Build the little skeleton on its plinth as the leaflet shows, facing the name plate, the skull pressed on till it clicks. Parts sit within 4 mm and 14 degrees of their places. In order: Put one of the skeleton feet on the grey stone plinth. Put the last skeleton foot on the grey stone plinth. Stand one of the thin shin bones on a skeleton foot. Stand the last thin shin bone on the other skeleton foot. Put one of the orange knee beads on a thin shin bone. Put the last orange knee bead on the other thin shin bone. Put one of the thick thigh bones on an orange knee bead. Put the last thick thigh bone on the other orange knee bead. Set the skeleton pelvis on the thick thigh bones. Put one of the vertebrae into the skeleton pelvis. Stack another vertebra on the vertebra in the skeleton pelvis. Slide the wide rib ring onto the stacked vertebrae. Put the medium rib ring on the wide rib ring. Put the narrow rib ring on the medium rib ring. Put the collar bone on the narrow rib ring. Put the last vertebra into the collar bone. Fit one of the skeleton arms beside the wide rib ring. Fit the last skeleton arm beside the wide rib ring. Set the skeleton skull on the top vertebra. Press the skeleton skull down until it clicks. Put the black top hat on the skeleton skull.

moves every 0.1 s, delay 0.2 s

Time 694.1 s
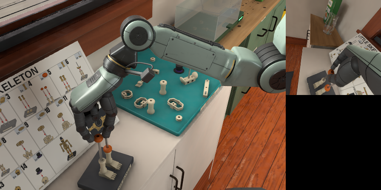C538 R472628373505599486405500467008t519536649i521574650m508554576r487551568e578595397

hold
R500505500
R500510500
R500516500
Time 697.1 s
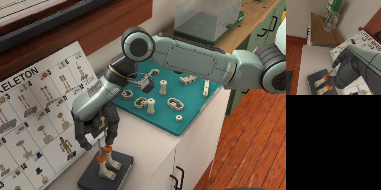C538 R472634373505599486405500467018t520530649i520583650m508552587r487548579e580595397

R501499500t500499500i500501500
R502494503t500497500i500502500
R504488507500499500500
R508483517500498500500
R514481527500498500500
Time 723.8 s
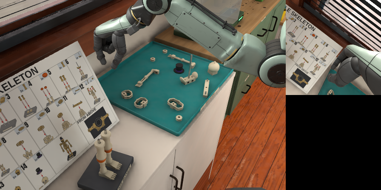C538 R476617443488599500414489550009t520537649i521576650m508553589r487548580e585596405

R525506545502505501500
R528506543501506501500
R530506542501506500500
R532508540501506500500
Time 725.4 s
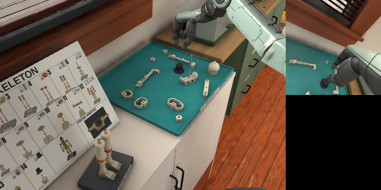C538 R541636500484599501444490582009t520536649i521576650m508553589r487548580e605599400

R536528487493510501500
R523527482493508500500
R509524481495505500500
R498517486497503500500
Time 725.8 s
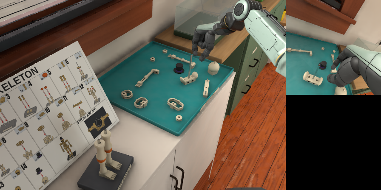C538 R556648495481598494456497590009t520536649i521576650m508553589r487548580e608598391

R493509491
R494504496
hold
hold
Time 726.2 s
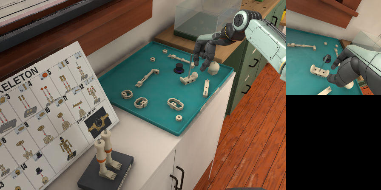C538 R555653490481598492459500591009t520536649i521576650m508553589r487548580e610598388

hold
R494502500
R487504499499500500500
R483506496
R482506495
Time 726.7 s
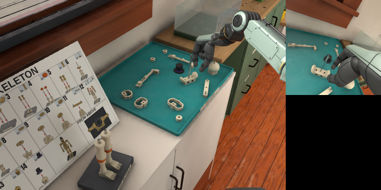C538 R553654490481598491459500591009t520536649i521576650m508553589r487548580e610598389

R486505495
R490503496
R495501498
hold
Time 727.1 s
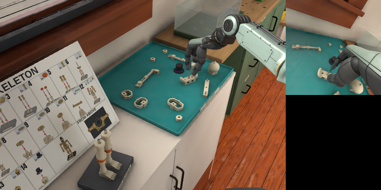C538 R546657488481598491459501591009t520536649i521576650m508553589r487548580e610598390

R500500500
hold
Rt500502500i500499500
Rt500505500i501496500
Rt500505500
Rt500505500i501495500
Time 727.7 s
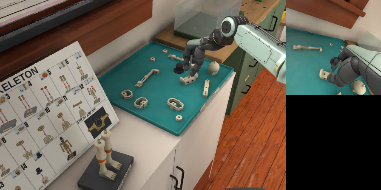C538 R545657488481598491459500591008t520537649i521575650m508553589r487548580e610598390

Rt500504500i500496500
Rt500504500i500496500
Rt500504500i500495500
Rt500505500i501495500
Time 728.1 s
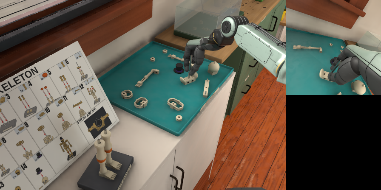C538 R546657488481598491459500591000t520543649i522570650m508553589r487548580e610598390

Rt500505500i501495500
Rt500502499i500498499
Rt500505498i500495498m500500499r500500499
Rt501509496i501491496m500500496r500500496
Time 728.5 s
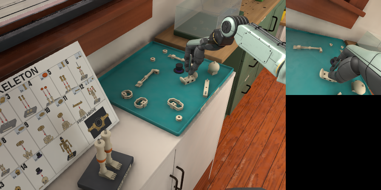C538 R546657488481598491459500591000t520546649i522566651m508553589r487548580e610598390

R500499500t501510496i502490496
R500495500t501510497m500500496r500500496
R500490500m500500496r500500497
R500485500i501491497m500500496r500500497
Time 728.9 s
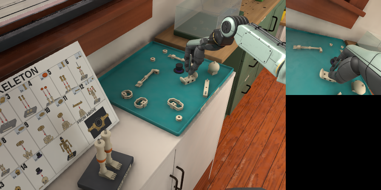C538 R546656488481598491459500591000t520546648i522565650m508553586r487549576e610598390

R500483500m500500496r500500497
R500485500m500500496r500501497
R500489500
R500494500m500500497r500501497
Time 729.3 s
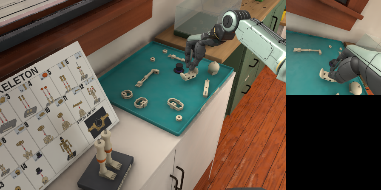C538 R546650488481598491459500591000t520547648i522566650m508553581r487549572e610598390

Rm500501497r500501497
hold
hold
R497494498500499500500m500500499r500502499
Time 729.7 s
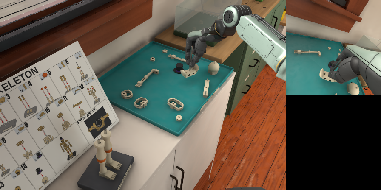C538 R546648488481598491459500591000t520547648i522566650m508553577r487550569e610598390

R494488494500498500500
R487485488500497500500
R480483481500495500500
R473481475500494500500
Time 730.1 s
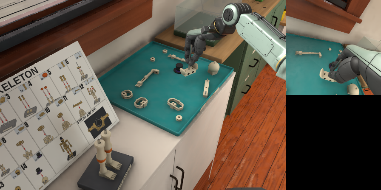C538 R544645486481598491457500590000t519547648i522566650m508554576r487552567e611598389

R469481470500494500500
R467482467500493500500
R467482466500493501500
R467483464500493501500
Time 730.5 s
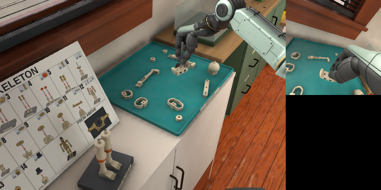C538 R531636474483598490449500586000t519547648i522566650m508554576r487552567e613598390

R468484463499493501500
R469485462499493501500
R471485461500493501500
R472485460500493501500
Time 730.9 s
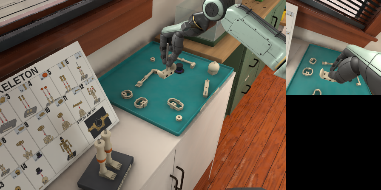C538 R517629458483598489440499580000t519547648i522566650m508554576r487552567e613598392

R474486459499492500500
R475487458499492500500
R476487457499493501500
R478487455499493501500
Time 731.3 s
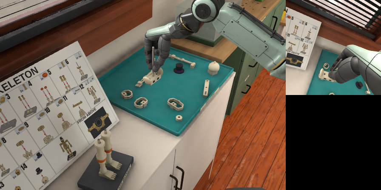C538 R505623439484598487432499573000t519547648i522566650m508554576r487552567e611599395

R480488454500493501500
R483489454500493500500
R484489454499493500500
R485490453499493500500t503509497
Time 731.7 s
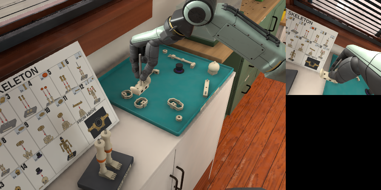C538 R496617419485598487425497566000t519547648i522566650m508554576r487552567e607599397

R486491452499493500500
R488493452499493501500
R490495454500493501500
R492497460500494500500
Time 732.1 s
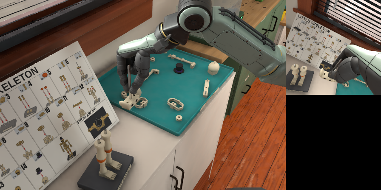C538 R490613398486598485418498558000t520547648i522566650m508554576r487552567e601598397

R494500468499495500500
R495503478499496500500
R497505488
R499504495
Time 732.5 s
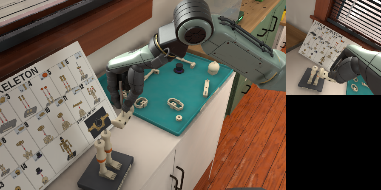C538 R487613381487598484414497551000t521547648i522566650m508554576r487552567e597598395

hold
hold
hold
R494499499500499500500
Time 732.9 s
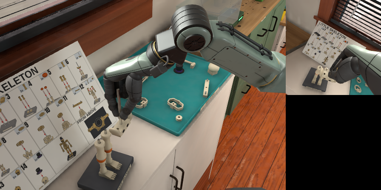C538 R486614379488598484413497550000t521547648i522566650m508554576r487552567e597598395

R487500498500498501500
R482500498501497501500
R480501498
R482502498500498501500
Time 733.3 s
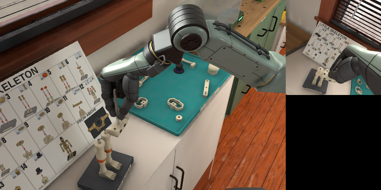C538 R483614378487598484412497548000t521547648i522566650m508554576r487552567e593598394

R486503498500498501500
R491502499t501509497
R495502499500499501500
R498503499
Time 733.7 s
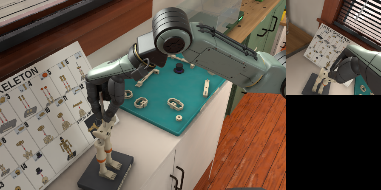C538 R475615377487598484411496545000t521547648i522566650m508554576r487552567e588597393

R500504500
R500504500
R500504500
R500504500
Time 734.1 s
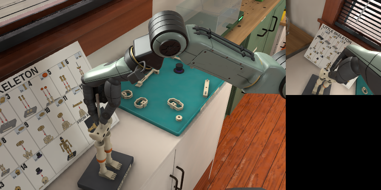C538 R474617377487598484411495545000t520547648i522566650m508554576r487552567e588597393

R500503500
hold
hold
R501500500
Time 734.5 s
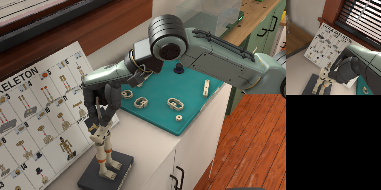C538 R474618377487598484411495545000t520547648i522566650m508554576r487552567e589597393

hold
R500500500
R500501500
R500503500
R500504500
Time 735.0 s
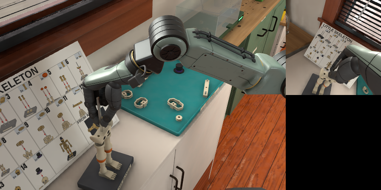C538 R474619377487598484411495545000t520547648i522566650m508554576r487552567e589597393

R500503500
R500502500
hold
hold
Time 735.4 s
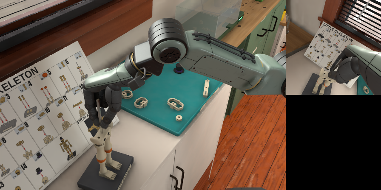C538 R474620377487598484411495545000t520547648i522566650m508554576r487552567e590597393

hold
Rt500505499i501495499
Rt501500500i500499500
Rt500499500i500501500
hold
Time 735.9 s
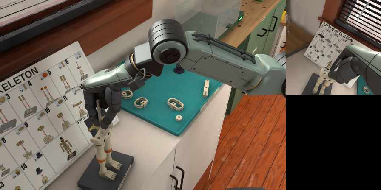C538 R474620377487598484411495545000t520546649i522566650m508554576r487552567e590597393

Rt500500499i500501499
Rt500499500i500501500
Rt500495500i499505500m500500501r500500501
Rt500494500i499506500m500500502r500498505
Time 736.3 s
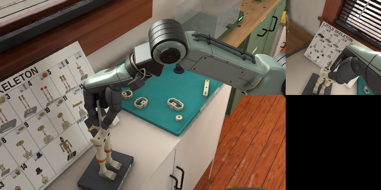C538 R474620377487598484411495545000t520544648i522568650m508554576r487552567e590597393

Rm500499508r500499506
Rt500498500i500502500m500499506r500499506
R501498502m500497506r500499506
R504494506m500498505r500498505
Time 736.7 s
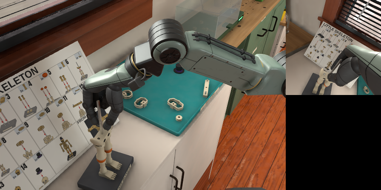C538 R474620377487598484411495545005t520539648i521573650m508553582r487551573e590597393

R505492509r500498505
R506491510
R505493508m500501502
hold
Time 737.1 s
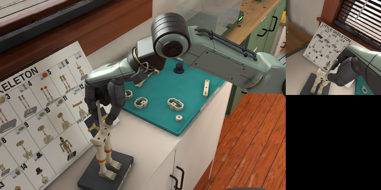C538 R476617380486598484411495545004t520539648i521573650m508550587r487548579e591597394

Rm500501502
Rm500501502
hold
Rt499499501i499503501
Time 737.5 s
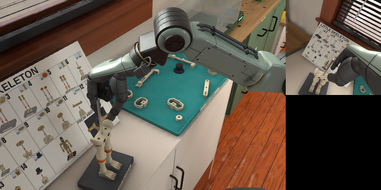C538 R477616381487598484411495545004t520539648i521573650m508552589r487548580e591597394

Rt499488503i498516503
Rt499470503i498534502
Rt500457499i499544498
Rt500460496i500536495
hold
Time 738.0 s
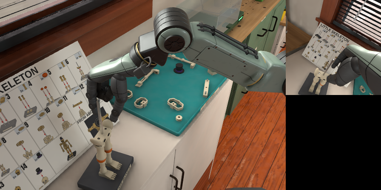C538 R477616381487598484411495545035t519520652i519597653m508552590r487548580e591597394

hold
Ri500502500
hold
hold
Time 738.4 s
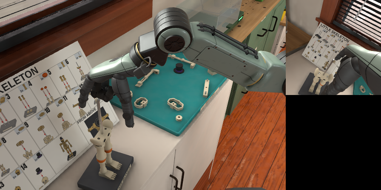C538 R477616381487598484411495545082t519488648i519625648m508552590r487548580e591597394

hold
hold
R503498506500498500500t501507501i500493501
R508497512500495500500t501510501i500489501
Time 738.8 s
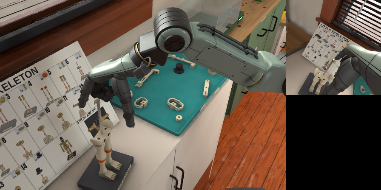C538 R477616381487598484411495545082t519487647i519625648m508552590r487548580e591597394

R515501519499491499500t500512501i500488501
R520506524498488499500t500511500i500489500
R525511529498485499500t500511500i500490500
R528516531497483499500t500511499i500489498
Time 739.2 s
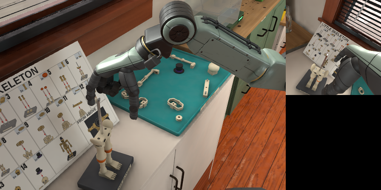C538 R483617389490598481406497533062t520500649i519611650m508552590r487548580e597598397

R529520532497482499500t500510495i500489493
R530522531498482499500t501511487i501489487
R529523530498482498500t502511483i502491484
R528524530497481498500t501506488i502491488
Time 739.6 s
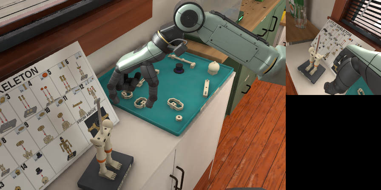C538 R496625403497597475400499506040t520515644i520595643m508552590r487548580e606599397

R528525529497481498500t501506492i502491494
R528526529498482498500t501507496i501496498
R528527528498482498500t501504497i501497499
R527527527498481498500i500498500
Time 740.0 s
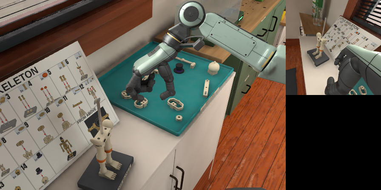C538 R509636415506596471402500478025t522524630i522585631m508552590r487548580e605599398

R527528526498481498500t500501500
R526529526498481498500t500503500
R526530525498482498500t500502500i500498499
R524531523499482498500t500508498i501492497m500500497r500500497
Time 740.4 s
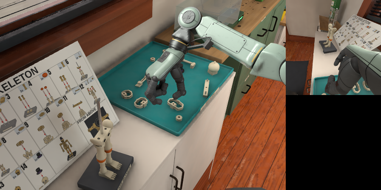C538 R521649427516594470412500452022t522527629i523583631m508552590r487548580e599598404

R520528519499484498500t500502500i500499500m499500500r499500500
R515524514499487498500t500504499i500497499m500500499r500500499
R509519508500491498500t500498501i499504502m500500502r500500502
R504513503501494499500
